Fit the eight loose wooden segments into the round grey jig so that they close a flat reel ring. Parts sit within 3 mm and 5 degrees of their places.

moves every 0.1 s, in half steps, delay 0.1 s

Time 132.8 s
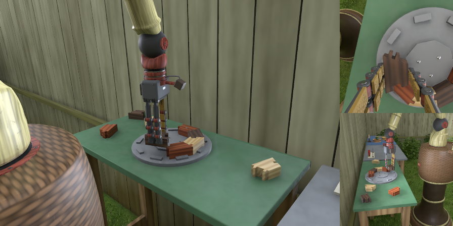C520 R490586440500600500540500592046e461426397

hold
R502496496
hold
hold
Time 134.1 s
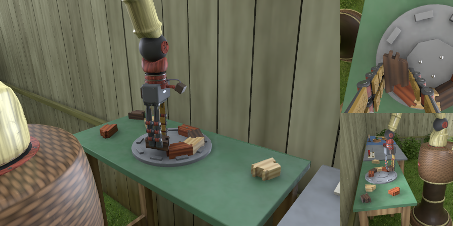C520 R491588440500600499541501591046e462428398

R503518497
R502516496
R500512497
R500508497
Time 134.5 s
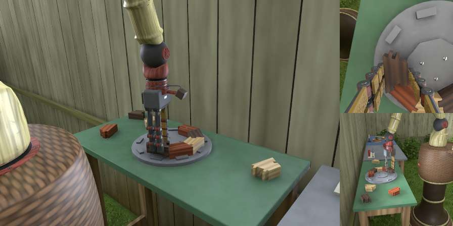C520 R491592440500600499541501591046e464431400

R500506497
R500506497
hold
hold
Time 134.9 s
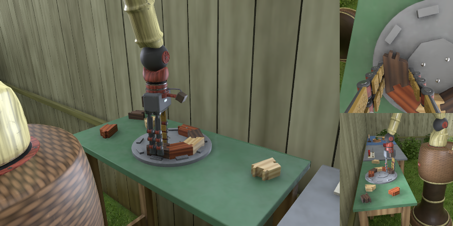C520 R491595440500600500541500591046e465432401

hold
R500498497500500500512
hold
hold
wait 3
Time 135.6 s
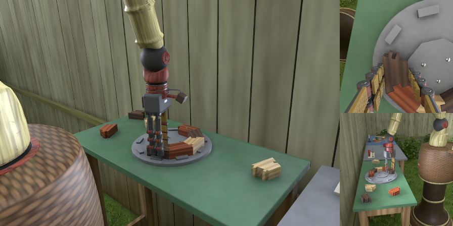C520 R491595440500600500541500591046e465432401

hold
hold
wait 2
R500484497500500500510
R499470499
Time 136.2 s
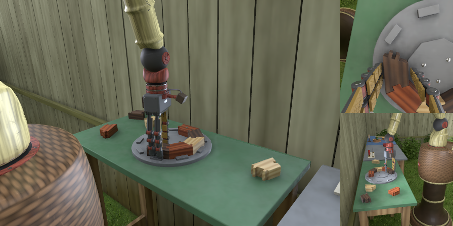C520 R491595440500600499541501591058e465432401

R498450504501498499500
R496440514500496500500
R494444544500484500500
R488458576500470500500
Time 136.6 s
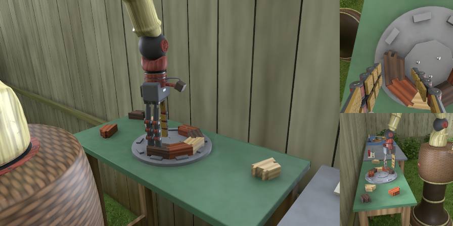C520 R491586442500600500539500592065e462427398

R483476604500456500500
R480488621501448501500
R478496628501444501500
R478498628501444501500
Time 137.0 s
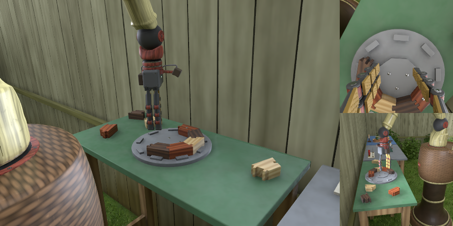C520 R487582464500600499508501600068e458429405

R477498626501444501500
R477496626503444500500
R477498626503444500500
R478504622503446500500
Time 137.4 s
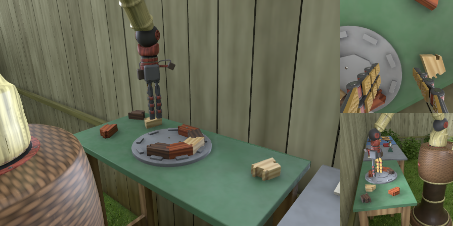C520 R483582488500600499473501596068e455438419

R482516605503456500500
R486524583503470500500
R490526549503484500500
R496520522
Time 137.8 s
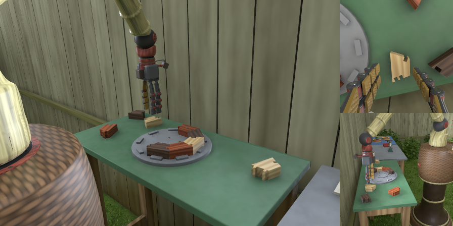C520 R479586512500600499443501582068e453452431

R500512503
hold
hold
hold
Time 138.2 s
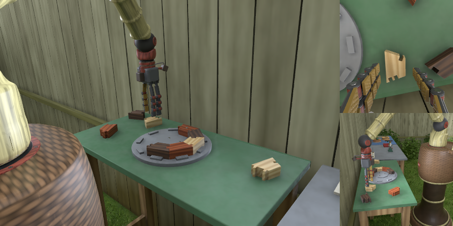C520 R479588514500600500443500582068e453456433

R499510496
R499522493
R498536491
R499538493501502501474
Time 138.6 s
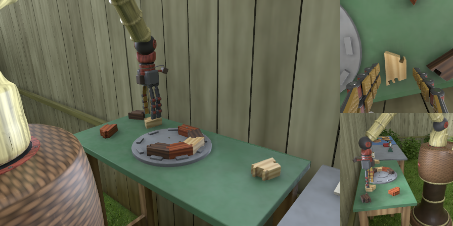C520 R478591513500600500443500582068e453457434

R500532494
R502516496500500500500
R500504497
Re502506511
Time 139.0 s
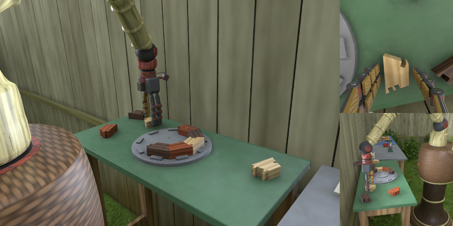C520 R479598513500600500443500582068e454461435

hold
R500496497500500500478
R500496497
hold
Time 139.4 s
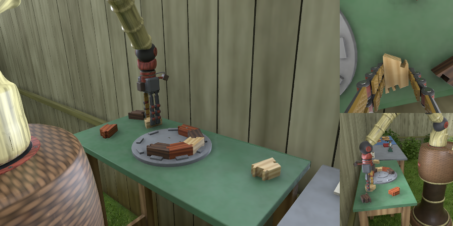C520 R478598513500600500443500582046e454461436

hold
hold
hold
hold
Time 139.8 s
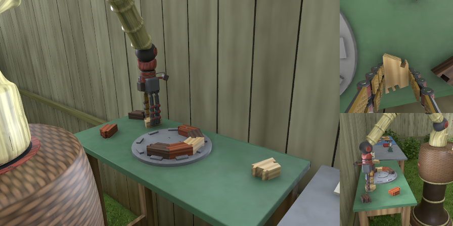C520 R478598513500600500443500582046e454461436

R500496497500500500490
hold
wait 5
R499484496
R499468496
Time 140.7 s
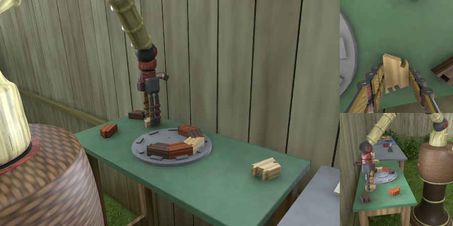C520 R478598513500600500443500582046e454461436

R499440493501504499500
R501422483500510500500
R502422458500534500500
R502440431499558501500
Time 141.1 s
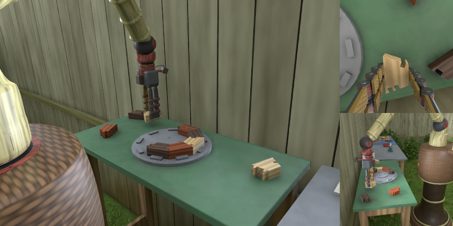C520 R478588512500600500446500584046e453453432

R503466408499576501500
R505482401500584500500
R504494397499588501500
R503496395497588500500
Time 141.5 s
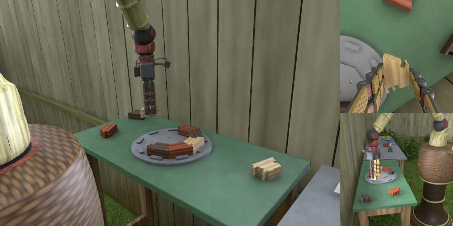C520 R479581498500600500484500599046e453440422

R503496395497588500500
R503496395499588499500
R503496395500588500500
R503500395499586501500
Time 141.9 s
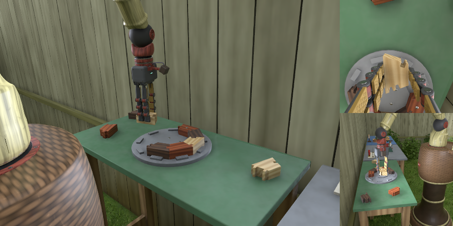C520 R479580475500600501552499586046e453431412

R504506400499574501500
R503514411497556500500
R502520436497532500500
R502518466
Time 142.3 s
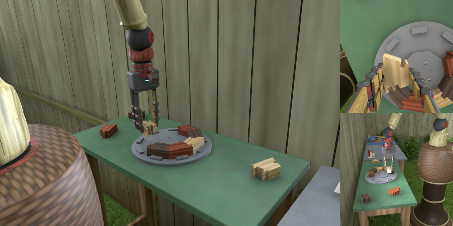C520 R480582455500600500588500548046e454426403

R499512484
hold
hold
hold
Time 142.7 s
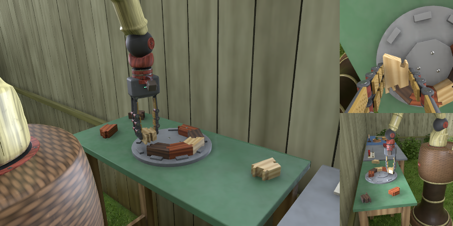C520 R480586450500600499590500544046e455427403

hold
R500498497
R500502497
R500506497
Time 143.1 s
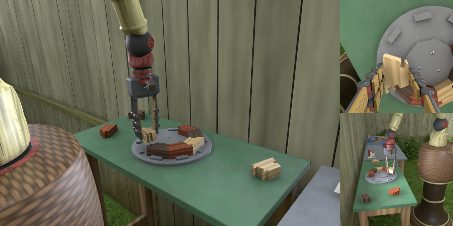C520 R480586450500600499590500544046e455426403

R500506497
R500508497
R500510497
R500514497
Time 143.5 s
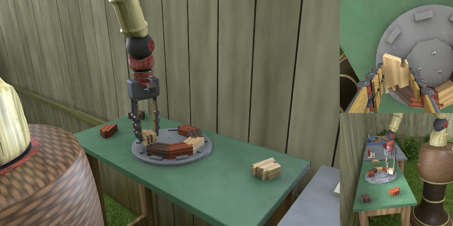C520 R480587450500600499590500544046e456428404

R502518496
R502518496
R499516496
R500512497
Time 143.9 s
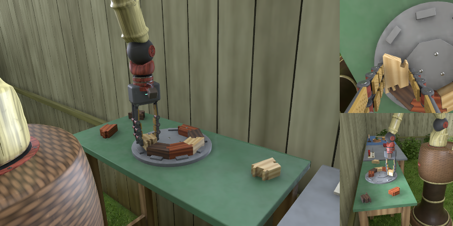C520 R480592450500600499590500544046e457431406

R500510497
R500508497
R500504497
R500500497
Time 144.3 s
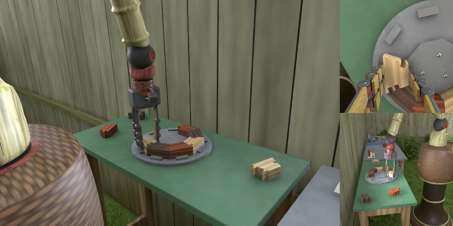C520 R480595450500600499590500544046e458433407

hold
hold
R500498497501500499512
hold
hold
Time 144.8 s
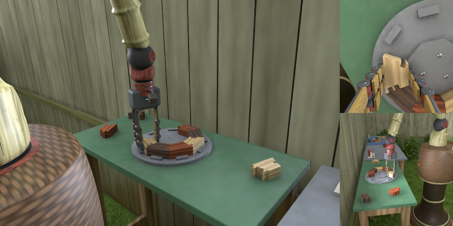C520 R480595450500600499590500544046e458433407

hold
hold
hold
hold
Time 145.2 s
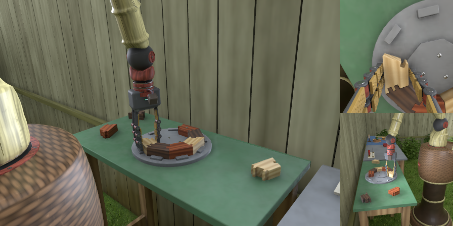C520 R480595450500600500590500544055e458433407

hold
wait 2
R500484497501500501510
R499468499
R494448503500496500500
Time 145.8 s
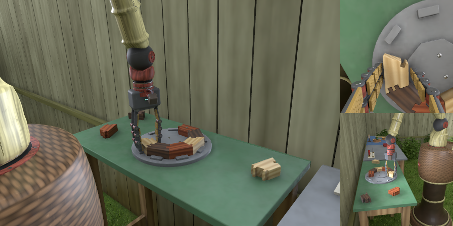C520 R480595450500600500590500544058e458432407

R487438509500486500500
R473444524500462500500
R458460540499436501500
R451476550499420501500
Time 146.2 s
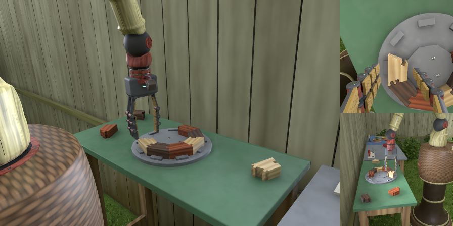C520 R478584452500600501584500554068e454426403

R446488551500414500500
R448494550500414500500
R448496547501414501500
R449496548501412501500
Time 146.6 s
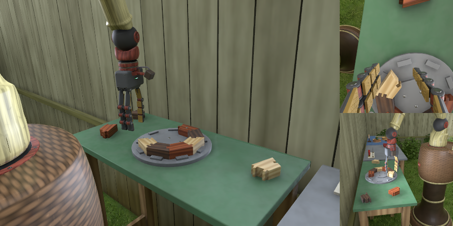C520 R468581462500600500546500589068e447426407

R449496548501412501500
R448496550501414501500
R448496550501414501500
R448498550501414501500
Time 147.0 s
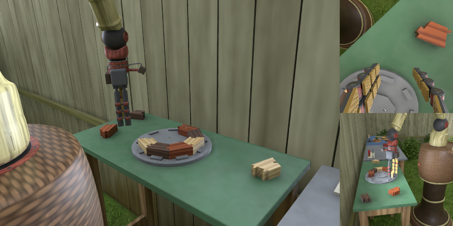C520 R456581474500600499479501598068e441429412

R448498550501414501500
R447502548501414501500
R448504550501414501500
R449512548501422501500
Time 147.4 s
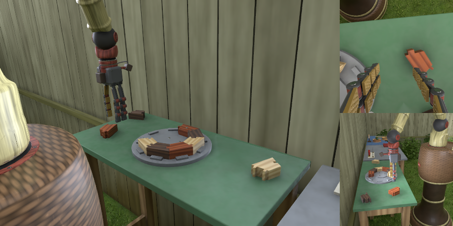C520 R446582485500600499426501567068e435432418

R452520546501434501500
R465524529501460501500
R482522513503484500500
R494512503
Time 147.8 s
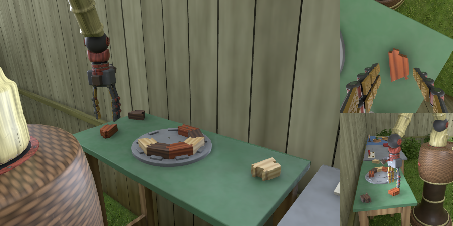C520 R436586494500600499404500528068e430439424

hold
Re502506517
R500496497500500500500
hold
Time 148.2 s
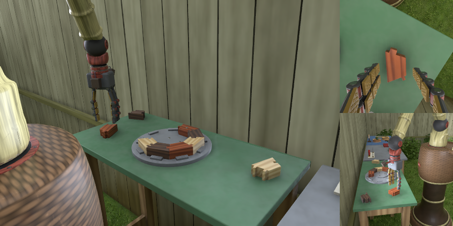C520 R435588495500600500404500526068e430440425

hold
R500510494
R502524493
R500538492
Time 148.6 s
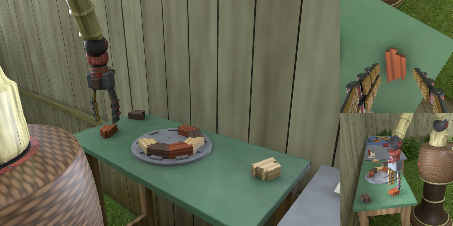C520 R435589495500600500404500526068e430440426

R500540497500500500474
R499534496
R500518497
R500504497
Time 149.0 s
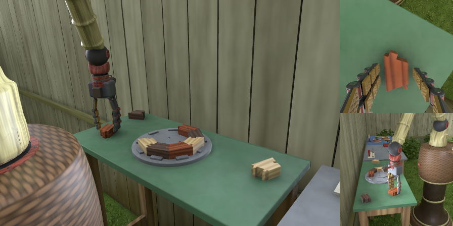C520 R435597494500600499404500526068e430446429

hold
hold
R499496499500500500481
hold
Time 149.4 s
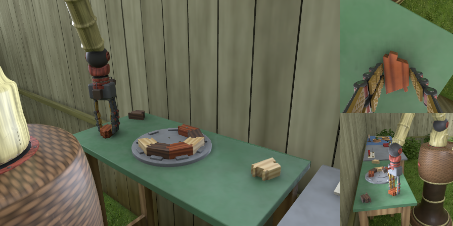C520 R435598494500600500404500526053e430446430

R500496497
hold
hold
R500496497501500501490
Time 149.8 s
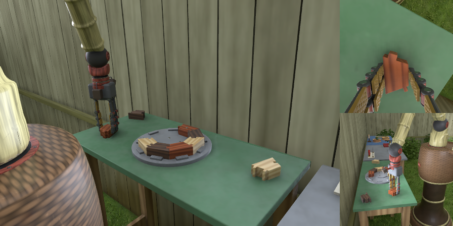C520 R435598494500600500404500526046e430446430

hold
hold
R500484497
R500468497
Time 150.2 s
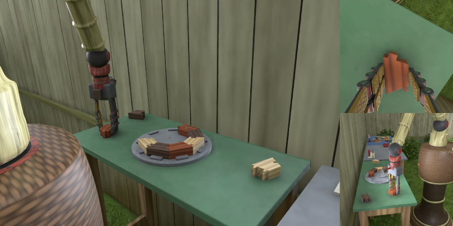C520 R435598494500600500404500526045e430446429

R503440497500506500500
R508426490499518499500
R518428487500544500500
R527448479500570500500
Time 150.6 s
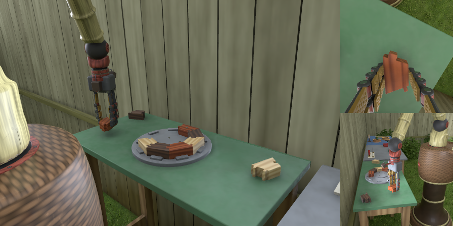C520 R436589494500600500405500532045e430439425

R534468475500584500500
R538480474499588499500
R540486472497588500500
R538490471500588500500
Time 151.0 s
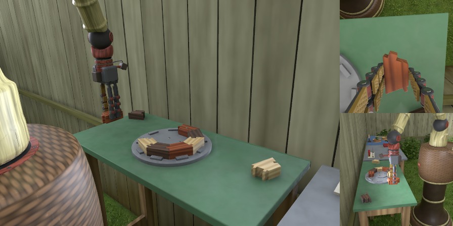C520 R442581490500600500435500576045e433433420

R538492471500588500500
R540496469500588500500
R541496471499586499500
R538496471499586499500
